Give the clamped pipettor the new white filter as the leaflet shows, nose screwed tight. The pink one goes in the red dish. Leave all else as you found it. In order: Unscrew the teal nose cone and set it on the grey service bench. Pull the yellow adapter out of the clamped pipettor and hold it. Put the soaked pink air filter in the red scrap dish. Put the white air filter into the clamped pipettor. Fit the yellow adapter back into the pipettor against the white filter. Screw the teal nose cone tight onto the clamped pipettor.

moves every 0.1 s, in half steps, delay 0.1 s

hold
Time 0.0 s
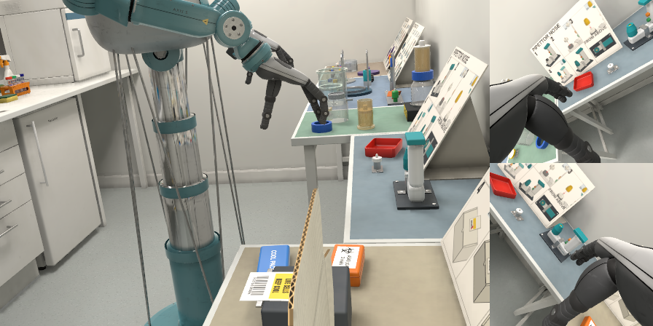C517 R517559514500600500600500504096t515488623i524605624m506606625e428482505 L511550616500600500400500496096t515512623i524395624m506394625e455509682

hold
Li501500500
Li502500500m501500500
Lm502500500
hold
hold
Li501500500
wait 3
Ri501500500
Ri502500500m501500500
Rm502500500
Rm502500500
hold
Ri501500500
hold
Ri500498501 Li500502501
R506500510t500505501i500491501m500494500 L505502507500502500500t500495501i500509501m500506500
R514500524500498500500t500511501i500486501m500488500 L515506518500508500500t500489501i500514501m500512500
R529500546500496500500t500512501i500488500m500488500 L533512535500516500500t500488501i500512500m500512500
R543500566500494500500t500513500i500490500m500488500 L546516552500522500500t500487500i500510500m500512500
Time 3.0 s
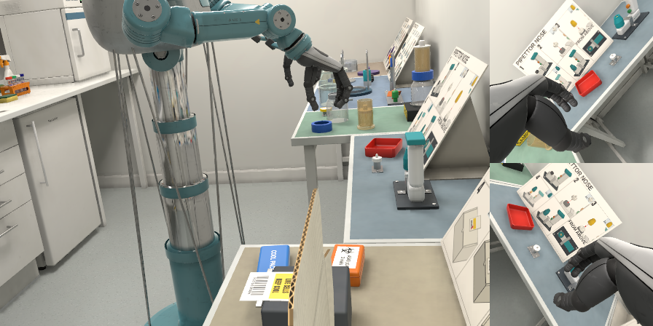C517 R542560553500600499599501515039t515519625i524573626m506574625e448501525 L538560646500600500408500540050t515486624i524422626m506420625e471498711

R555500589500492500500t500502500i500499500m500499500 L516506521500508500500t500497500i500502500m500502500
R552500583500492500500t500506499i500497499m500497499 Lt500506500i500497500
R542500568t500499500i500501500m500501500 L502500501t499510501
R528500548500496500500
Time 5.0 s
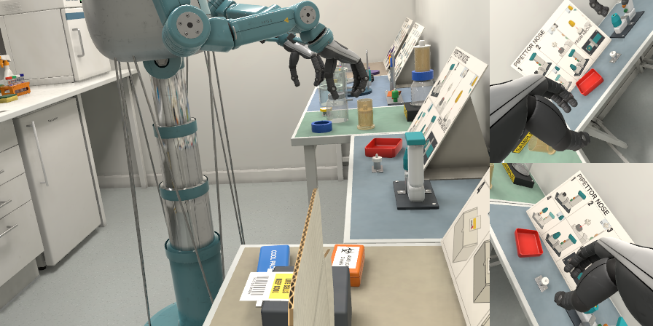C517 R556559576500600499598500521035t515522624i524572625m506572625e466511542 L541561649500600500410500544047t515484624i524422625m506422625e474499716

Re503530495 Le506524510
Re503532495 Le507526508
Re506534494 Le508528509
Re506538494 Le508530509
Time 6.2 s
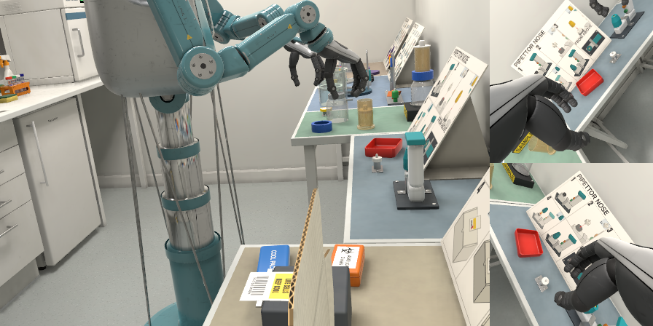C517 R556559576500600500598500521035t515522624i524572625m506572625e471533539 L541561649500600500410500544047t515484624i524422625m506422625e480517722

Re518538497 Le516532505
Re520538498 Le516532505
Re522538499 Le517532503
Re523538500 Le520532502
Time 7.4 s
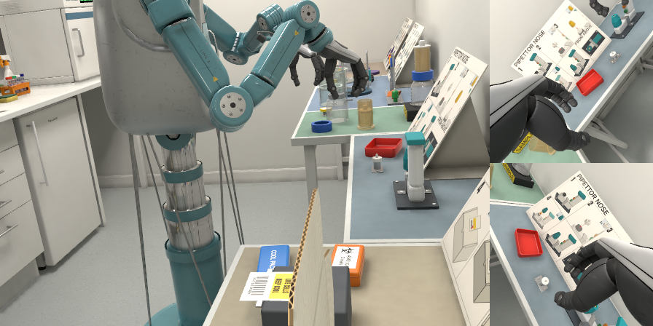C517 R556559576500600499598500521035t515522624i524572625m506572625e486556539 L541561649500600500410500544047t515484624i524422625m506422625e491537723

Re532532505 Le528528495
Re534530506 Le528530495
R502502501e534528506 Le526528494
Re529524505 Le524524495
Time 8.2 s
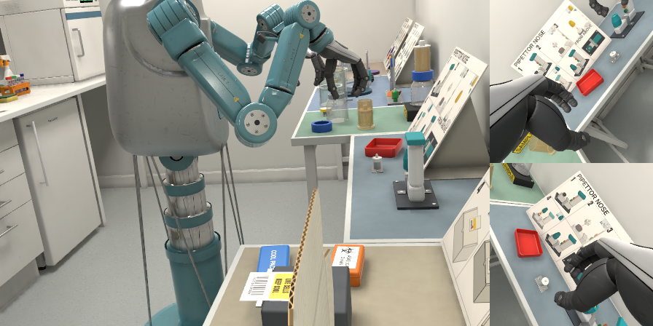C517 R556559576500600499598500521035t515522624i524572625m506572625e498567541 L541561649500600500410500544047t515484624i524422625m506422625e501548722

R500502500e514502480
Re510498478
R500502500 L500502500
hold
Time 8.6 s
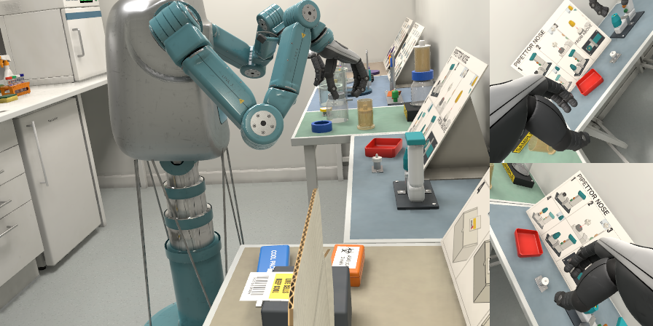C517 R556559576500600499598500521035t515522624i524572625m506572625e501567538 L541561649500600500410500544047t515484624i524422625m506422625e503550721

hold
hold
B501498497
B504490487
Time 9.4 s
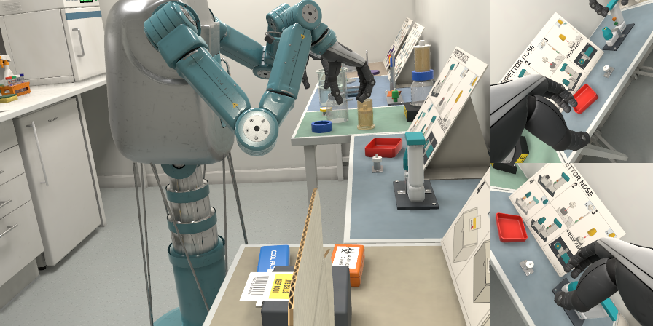C517 R555559554500600499599500511035t515522624i524572625m506572625e498567525 L547561628500600500415500553047t515484624i524422625m506422625e514550708

B518448431
R498502499 B518448432
B517451436
B515457443
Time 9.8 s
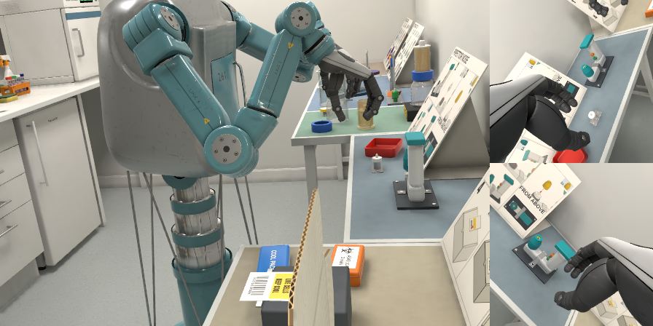C517 R547560508500600500599500490035t515522624i524572625m506572625e485567493 L555561583500600500428500569047t515484624i524422625m506422625e538550668

B512466454
B508477469
B504489485
hold
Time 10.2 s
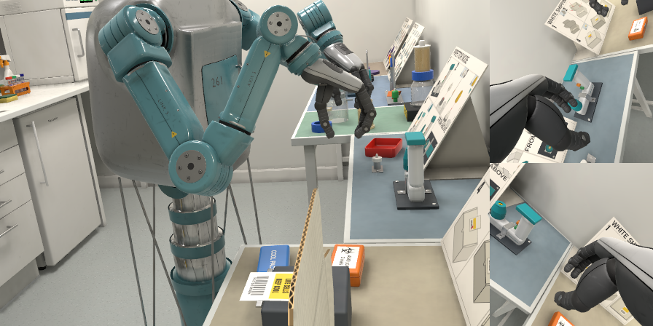C517 R537560482500600501597500478035t515522624i524572625m506572625e472567472 L554561556500600500437500578047t515484624i524422625m506422625e550550638

hold
hold
hold
hold
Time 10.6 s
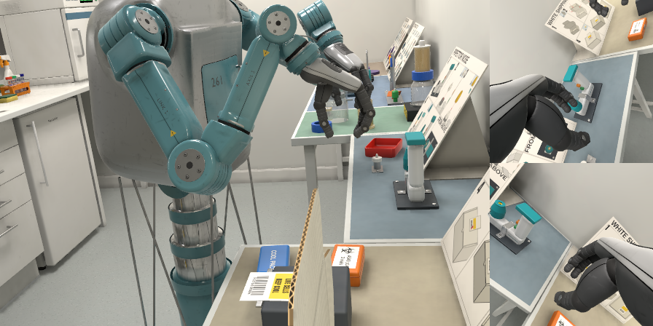C517 R537560483500600500597500478035t515522624i524572625m506572625e471567471 L554561556500600500437500578047t515484624i524422625m506422625e550550637

hold
L516508496
L535516488500498500500
L560528479
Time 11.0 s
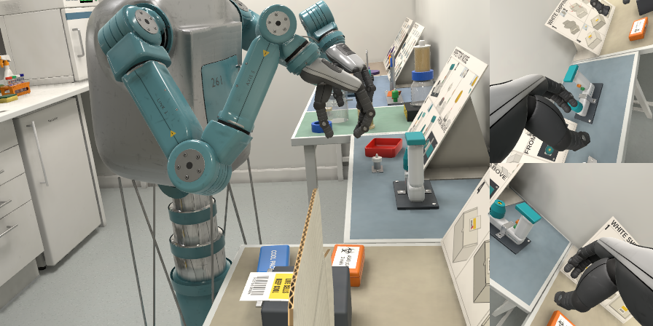C517 R537560483500600500597500478035t515522624i524572625m506572625e471567471 L556562555500600500437500578047t515484624i524422625m506422625e550550637

L577536470500498500500
L585544461500498500500
L583548451
L574550443498502499500
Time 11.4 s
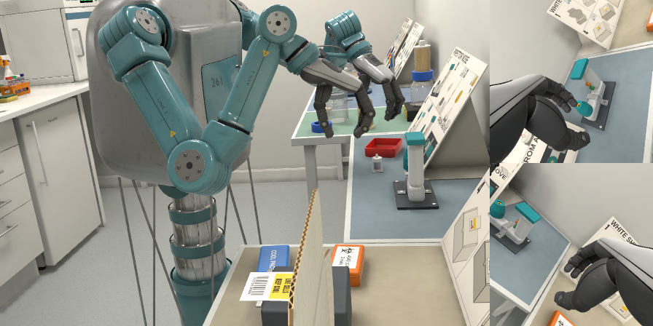C517 R537560483500600500597500478035t515522624i524572625m506572625e471567471 L572570549499600500436499577047t515484624i524422625m506422625e550551635

L561548443499506497500
L541540452499506497500
L526526467498504499500
L513512482
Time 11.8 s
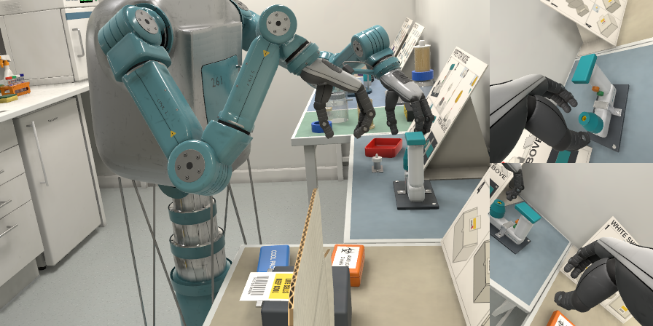C517 R537560483500600500597500478035t515522624i524572625m506572625e471567471 L583579538500600500438500579047t515484624i524422625m506422625e551552625

L504504493
hold
hold
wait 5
L502516501500506500500
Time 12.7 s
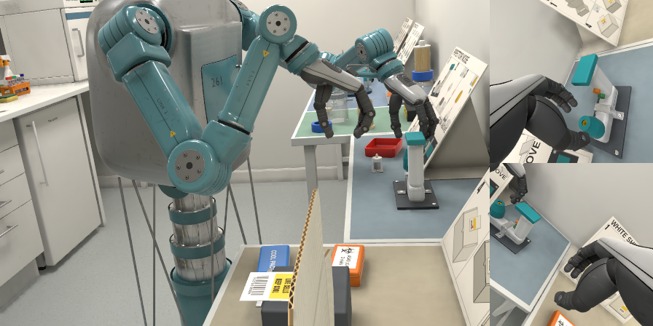C517 R537560483500600500597500478035t515522624i524572625m506572625e471567471 L584580537500600500439500579047t515484624i524422625m506422625e551552624

L502534501500512500500
L502556501500518500500
L503566499500522500500
L503558499500518500500
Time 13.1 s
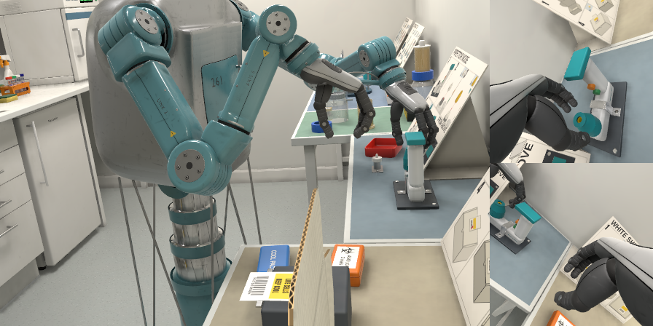C517 R537560483500600500597500478035t515522624i524572625m506572625e471567471 L584586537500600500445500583047t515484624i524422625m506422625e550554625

L503540499500520500500
L500522500500548500500
L502508501500580500500
L502500501500598500500
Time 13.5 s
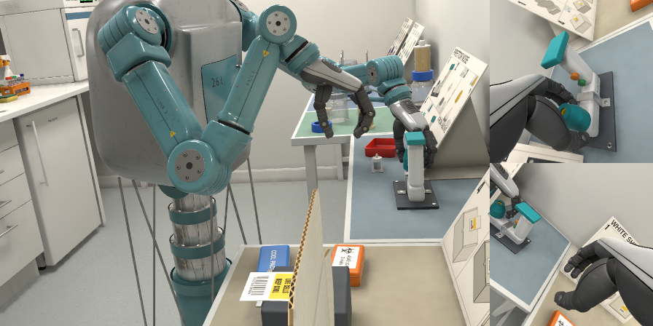C517 R537560483500600500597500478035t515522624i524572625m506572625e471567471 L585596537500600500464499593047t515484624i524422625m506422625e549554625

L501498498500602500500t500497500i500502500m500503500
L499498497498604499500t500495500i500505500m500505500
L498498499498596499500t500495500
L498498499498562499500t500496500i500505500m500505500
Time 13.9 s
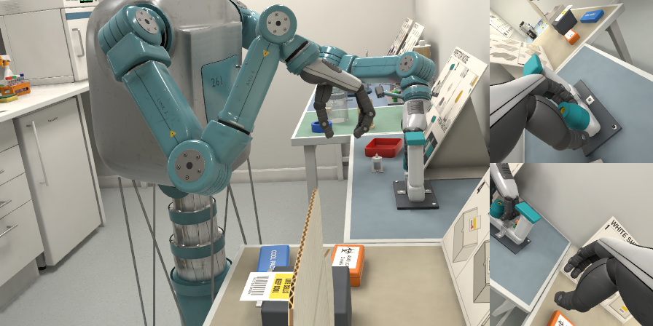C517 R537560483500600500597500478035t515522624i524572625m506572625e471567471 L585596537500600501533499594042t515481624i524424625m506425625e554547615

L500498500500526500500t500496500i500505500m500505500
Li500505500m500505500
Lt500501500i500501500m500501500
Lt501487497i499506498m500506497
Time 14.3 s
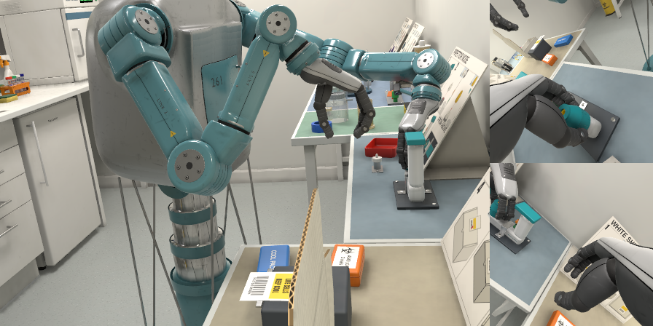C517 R537560483500600500597500478035t515522624i524572625m506572625e471567471 L585595536500600500559500581034t515478624i524429626m506429626e555542606

Lt502473492i498513497m500513495
Lt504464487i498518495m499518493
L501502503500486500500t504466487i498518495
L501502503500464500500t504466487i498520494m499519493
L499500502500448500500m500518493
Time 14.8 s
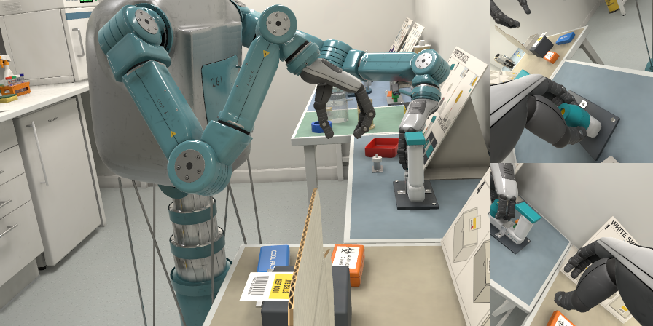C517 R537560483500600500597500478035t515522624i524572625m506572625e471567471 L585595537500600500553500585029t513474624i524429625m506430625e555543608

L502500501500442500500t507466487
L504502500500430500500
L504502500501410498500t511466487i497517495m499519493
L503500502501398498500
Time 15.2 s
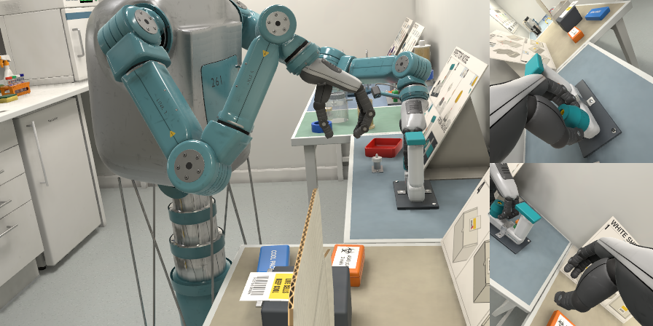C517 R537560483500600500597500478035t515522624i524572625m506572625e471567471 L584595537500600501511499599029t510474624i525431625m507430625e553549619

L503500502498394499500t511466486
L502502501498392499500
L502502501498392499500i496519494m500517493
L500500500500392500500
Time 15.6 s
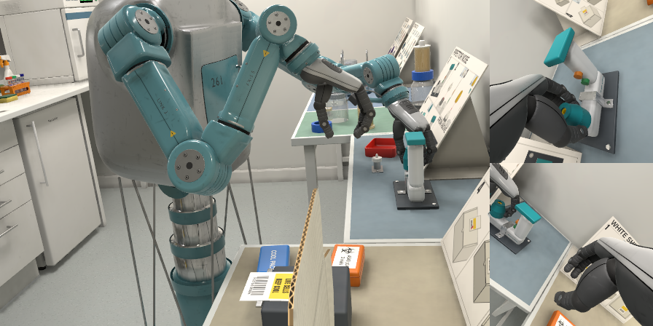C517 R537560483500600500597500478035t515522624i524572625m506572625e471567471 L585595537500600501440500580029t517475624i525430625m506432625e549555625

L501500498500392500500
L501500498500392500500t502465486m500515494
L501500498499392497500e474510409
L504500498501392498500
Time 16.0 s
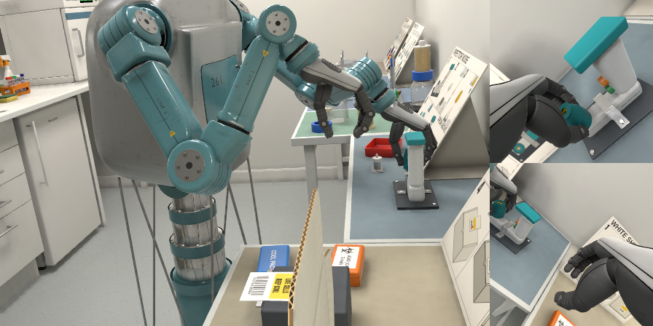C517 R537560483500600500597500478035t515522624i524572625m506572625e471567471 L585595537499600500401499517029t518476624i524430625m506432625e542562613

L504500498501392498500
L503500499501416498500t502481495i498509498m500508498
Lt501500500i500499500m499500500
L504500500500492500500t502500500i500498500m500499500
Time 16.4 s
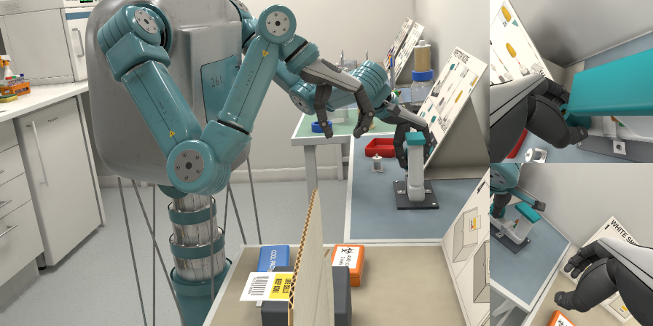C517 R537560483500600500597500478035t515522624i524572625m506572625e471567471 L584595537500600500411500455030t515477624i524431625m506432625e537560594

Lt502500500i500498500m500498500
L503500499500510500500t501500500i500497500m500497500
L501500498501526498500t501500500i500497500m500497500
L502502501500554500500t501506499i500493500m500493500
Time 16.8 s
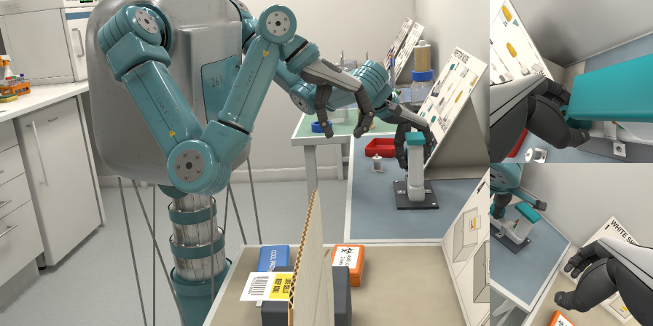C517 R537560483500600500597500478035t515522624i524572625m506572625e471567471 L585595537500600500409500458037t516480625i524428625m506429625e537560594

L502502501500588500500t500505499i500495500e526510587
L499500502500608500500t499503500i500498500
L497500501500616500500t499500500
L498500499499618502500t499499500
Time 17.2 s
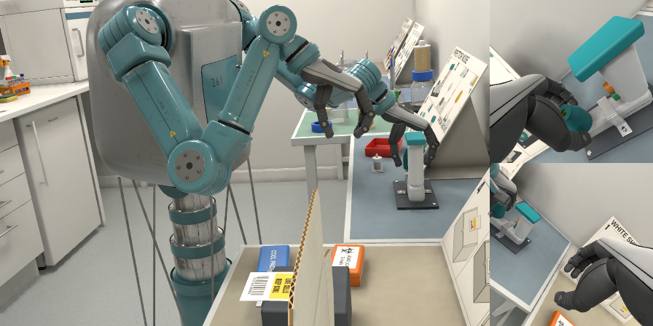C517 R537560483500600500597500478035t515522624i524572625m506572625e471567471 L585595537500600501402500520047t516485624i524423625m506423625e542562609

L500500500499618502500e536462578
L500498500499614502500t499499500
L500498500499610502500
L501498498497608501500
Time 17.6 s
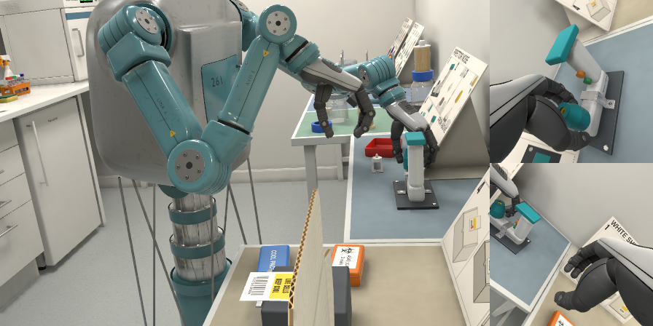C517 R537560483500600500597500478035t515522624i524572625m506572625e471567471 L585595537500600502448499585046t515484624i524423625m506423625e548555625

L503498499497604501500
L503498499499602502500t500498500i500503500m500502500
L501500498499608502500t500496500i500505500m500505500
L500498496499606502500t500496500
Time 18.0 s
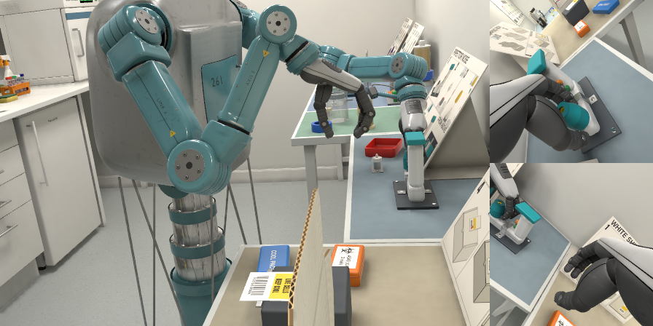C517 R537560483500600500597500478035t515522624i524572625m506572625e471567471 L585595537500600501520499598043t515483624i524425625m506424625e554548621

L499498497497572501500t500496500i499500500m500505500
Lt500497500m500505500
Lt500497500i500498500m500505500
Lt500497500m500499500
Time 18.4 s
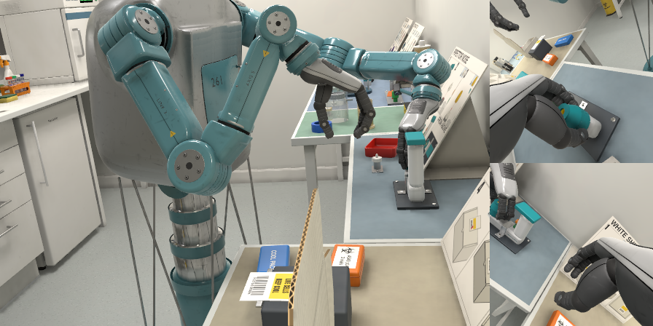C517 R537560483500600500597500478035t515522624i524572625m506572625e471567471 L585595537500600499558501581036t515478624i523426625m506429626e555542607

Lt500496500
L502500501503478499500t500501500i500501500m500502499
L502500501503436499500t500492498i499505499m500508498
L499500502500406500500t501489498i499507499m500509498e493532597
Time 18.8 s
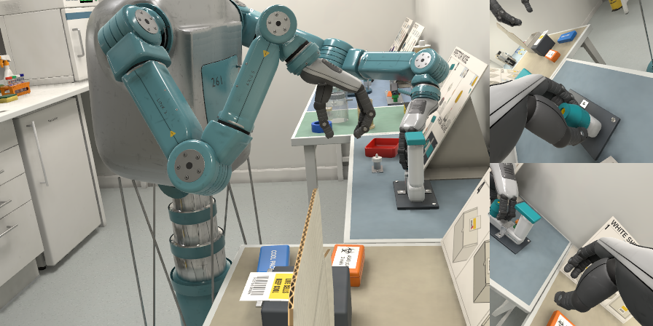C517 R537560483500600500597500478035t515522624i524572625m506572625e471567471 L585595537500600501549499587035t515477624i524426625m506428625e555542609

L499500502498396499500t501487497
L499500502498398499500t501486497i500506499m500509497e477538560
L499500502498398499500t501485496i499507499m500510497
L500500500498396499500t502483495i499508498m500511496
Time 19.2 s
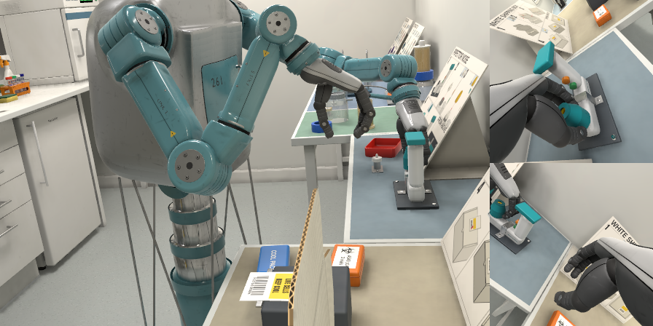C517 R537560483500600500597500478035t515522624i524572625m506572625e471567471 L585595537500600501479499598031t515475624i524428625m506430625e553549625

L500498500498394499500t502482495
L501498498498392499500t501483495
L503498499500392500500i499507499
L503498499500392500500m500510497
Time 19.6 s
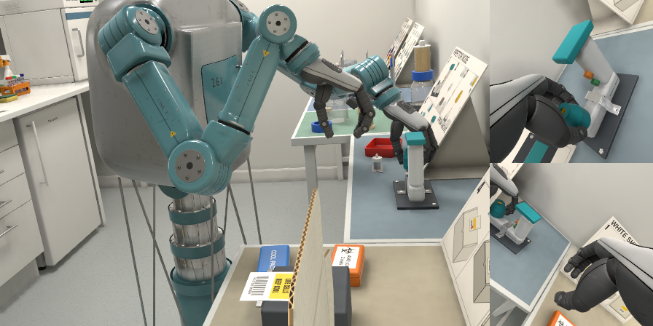C517 R537560483500600500597500478035t515522624i524572625m506572625e471567471 L585595537500600500418500557030t516475624i524428625m506431625e547557623

L503498499500392500500e476512410
L503498499501390498500
L504498500501390498500
L503498499501408498500t501489498i500503500m500505499e482482411
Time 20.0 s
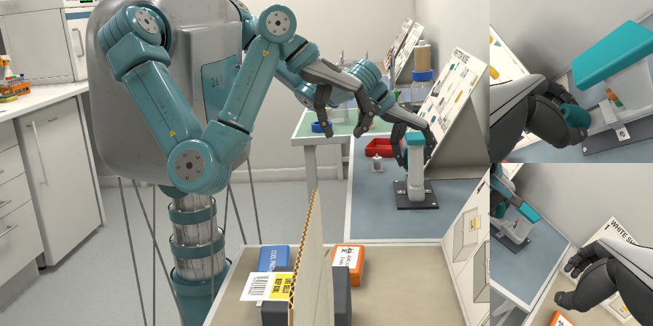C517 R537560483500600500597500478035t515522624i524572625m506572625e471567471 L584595537499600500401499483031t515476624i524429625m507431625e541561605

Lt501498500i500499500m500501500
L504498500503494499500t501500500i500499500m500499500
L504498500503524499500t501500500i500498500m500498500
L503500499500550500500t501500500i500497500m500497500
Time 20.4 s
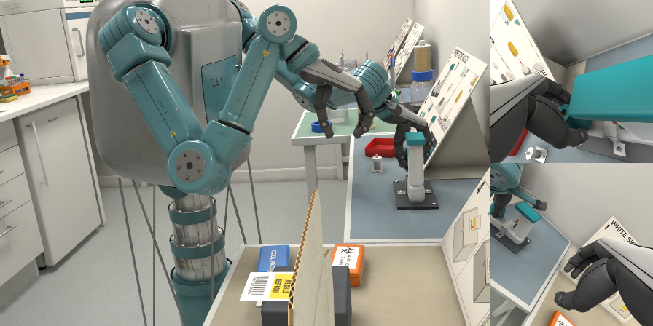C517 R537560483500600500597500478035t515522624i524572625m506572625e471567471 L585594537500600500410500457034t515479624i524429625m507431625e539559594

L502502501500582500500t501501500i500496500m500497500
L501502503502606501500t500503500i500496500m500495500
L501502503502616501500t499504500i500498500m500495500e531488606
L500500500501620503500t499503500i500499500
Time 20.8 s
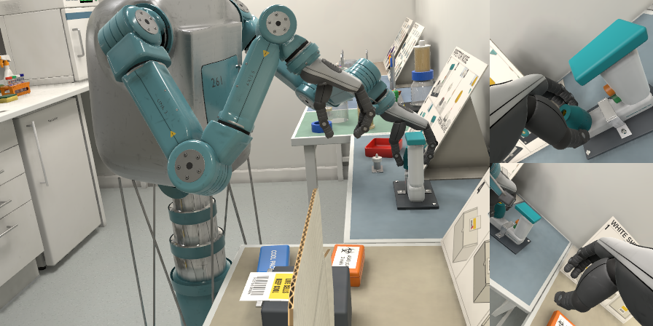C517 R537560483500600500597500478035t515522624i524572625m506572625e471567471 L585595537501600500401500515041t516481624i524424625m507426625e542561608

L500500500499620502500
L500500500499618502500
L500500500499614502500
L500498500497610501500e536448514
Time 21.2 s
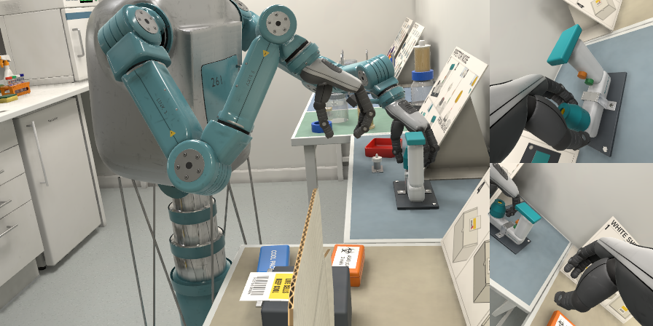C517 R537560483500600500597500478035t515522624i524572625m506572625e471567471 L585595537500600501445499583045t515484624i524424625m507423625e549555625

L503498499497606501500
L504496500497604501500t500497500i500501500m500502500
L503498499499606502500t500494500i500504500m500505500
L503498499499606502500t500494500m500505500
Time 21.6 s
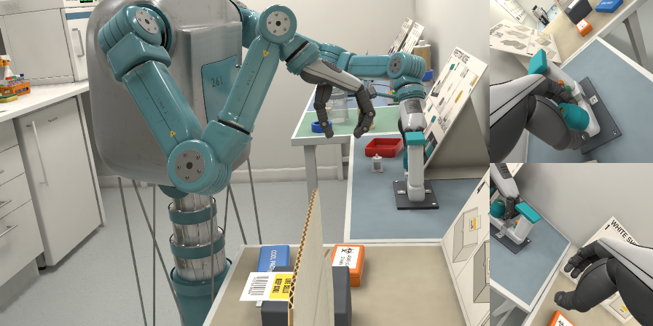C517 R537560483500600500597500478035t515522624i524572625m506572625e471567471 L585595537500600501517499599043t515482624i524424625m507424625e555546622

L499498497497578501500t500495500i500504500m500505500
L498498499498538499500t500496500i500499500m499500500
Lt500499499i500499500m500501499
L502500501t500492498i500503499m500504498
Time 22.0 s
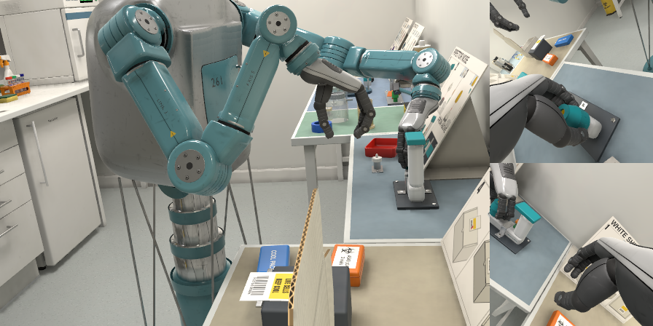C517 R537560483500600500597500478035t515522624i524572625m506572625e471567471 L585595537500600500558500581035t515477625i524427625m506428626e556541608

Lt501485497i499508499m500509498
Lt501482495i499509498m500511497
L500500500500486500500
L502500501500448500500t501482495i499509499m499511497
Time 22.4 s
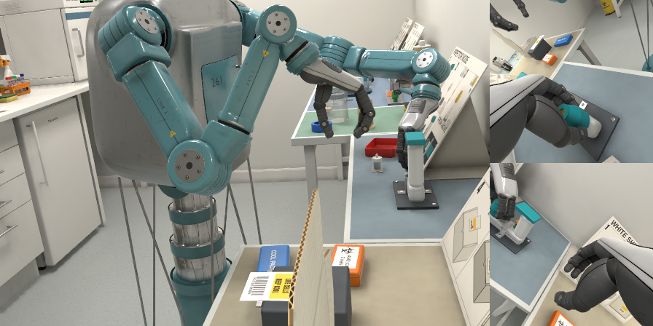C517 R537560483500600500597500478035t515522624i524572625m506572625e471567471 L585595537500600500558500582031t516475624i524429625m507429625e556541608

L502500501500414500500i499508499m499510497
L502500501500398500500t500483496
L500500500500396500500t500482495e481532565
L502500501498396499500
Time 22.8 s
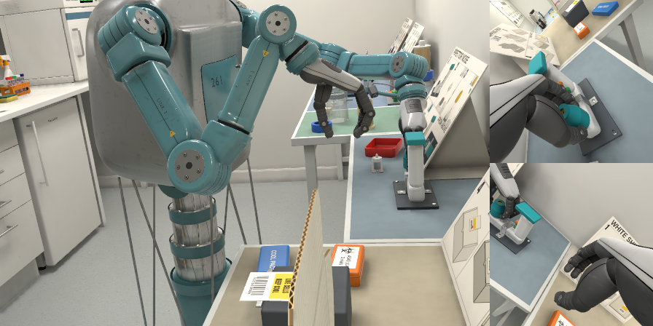C517 R537560483500600500597500478035t515522624i524572625m506572625e471567471 L584595537500600501502499600031t516475624i524429625m506429625e555546621

L502500501498396499500
L503500499500396500500e472540489
L504500500500394500500
L504500500500392500500
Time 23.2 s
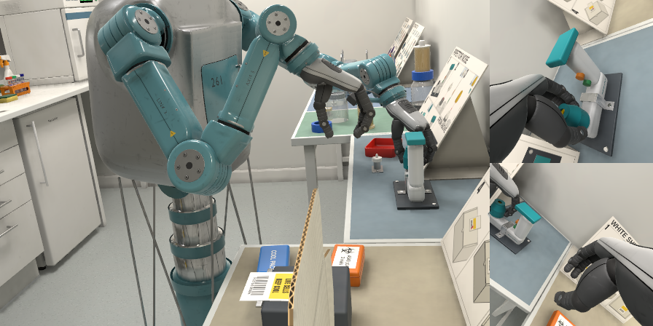C517 R537560483500600500597500478035t515522624i524572625m506572625e471567471 L584595537500600501435499576031t516475624i524429625m506429625e550553626

L504500500501390498500
L503500502501390498500e482514416
L503500502501392498500
L503500502501392498500
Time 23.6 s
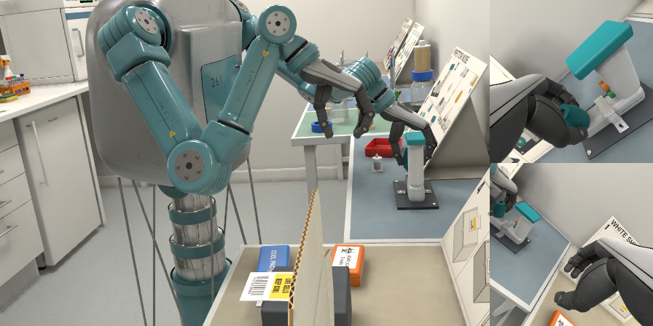C517 R537560483500600500597500478035t515522624i524572625m506572625e471567471 L584595536500600500400500508031t516476624i524430625m506430625e544559612

L503500502501400498500t500485497i499506499m500507498e477484404
L502500504503438499500t500495499i500502499m500502499
L502500504502482501500t501500500i500499500m500499500
L502500504500518500500t500501500i500498500m500498500
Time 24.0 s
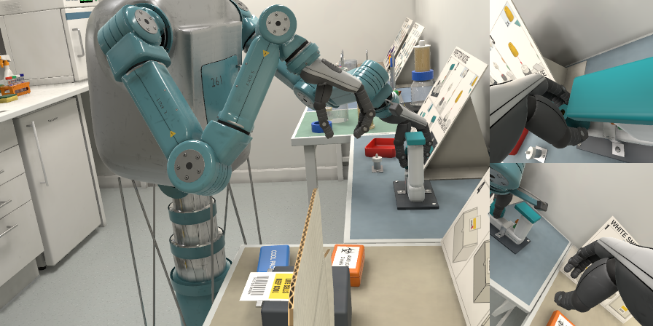C517 R537560483500600500597500478035t515522624i524572625m506572625e471567471 L585594536500600500411500454033t516478624i524430625m506430625e540557594

L502500501500542500500i500497500m500497500
L502502501500574500500t499500499i500497500m500497500
L500502500500602500500t499503499i500495500m500495500
L499502502500616500500t499503500e532492608
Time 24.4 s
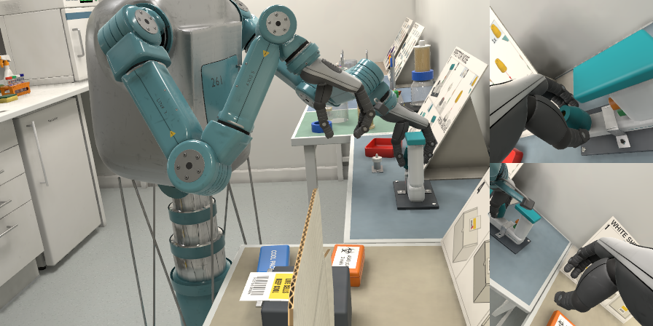C517 R537560483500600500597500478035t515522624i524572625m506572625e471567471 L585594537500600500401500489039t516481624i524427625m506427625e542559602

L497500501499620502500t499503500
L498500499499620502500t499501500
L497500498499620502500
L498498499499616502500
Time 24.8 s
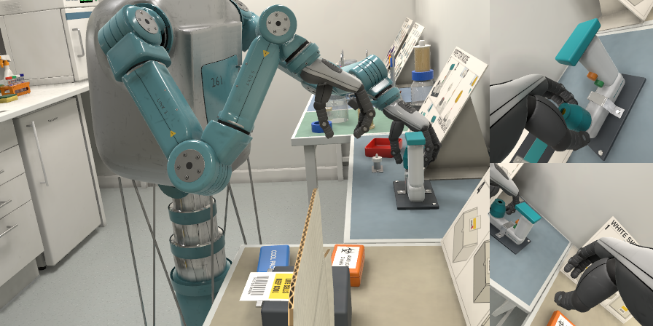C517 R537560483500600500597500478035t515522624i524572625m506572625e471567471 L585595537500600501424499565045t515483624i524424625m506423625e548556621

L498498499497612501500e532450521
L500496500497606501500
L500496500497602501500
L501498498497602501500t500495500i500505500m500505500
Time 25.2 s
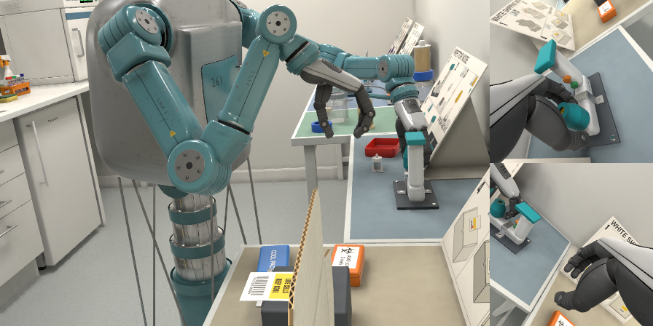C517 R537560483500600500597500478035t515522624i524572625m506572625e471567471 L585595537501600502492498600045t515483624i524423625m506423625e554547626

L502498497497606501500
L499498497497594501500m500504500
L498498499499554502500t500497500i500499500m500499500
L499500502500518500500t500497500
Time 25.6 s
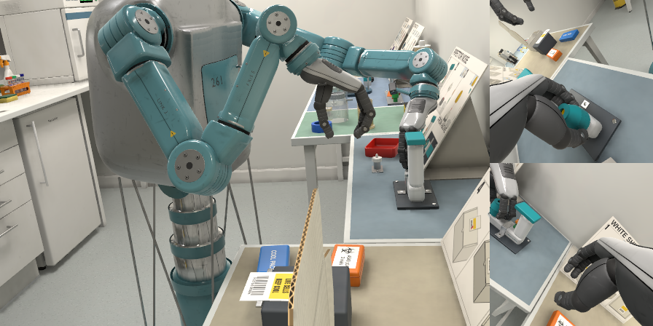C517 R537560483500600500597500478035t515522624i524572625m506572625e471567471 L585594536500600500556500583036t515479624i524428625m506428625e556541611

Lt500499500i499501500m500501500
Lt501493499i499506500m500506499
Lt501486497i499510499m500509498
L502500501500490500500t501482496i499509498m500510497
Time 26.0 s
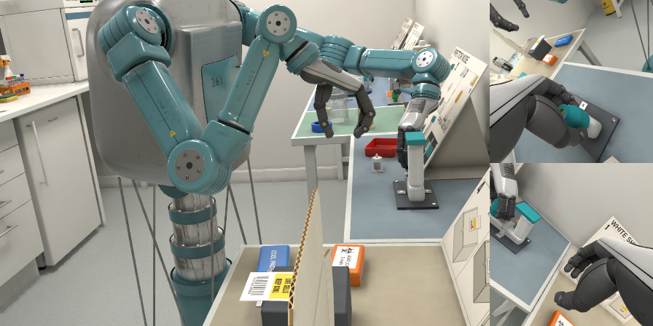C517 R537560483500600500597500478035t515522624i524572625m506572625e471567471 L585594537500600500558500581033t515476624i524429625m506429625e556540608

L502500501500454500500t501482495i499509498m500510497
L502500501501416498500t502482495i499509498
L502500501500400500500
L502500501498400499500i499510498
